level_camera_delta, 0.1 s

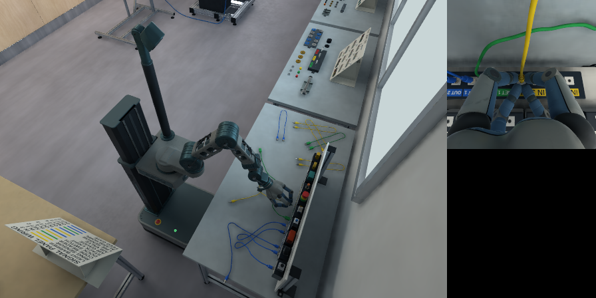R 333 1310 608, 70 63 -33, 70 -55 45, 12, tips 0 -20 156, 19 0 156, 0 11 153, -11 0 153. Base. Camera 1385, -1 81 59, 100 1 0

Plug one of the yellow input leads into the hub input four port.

R504502497500501500488t500527482i461499471m500469475r531500474
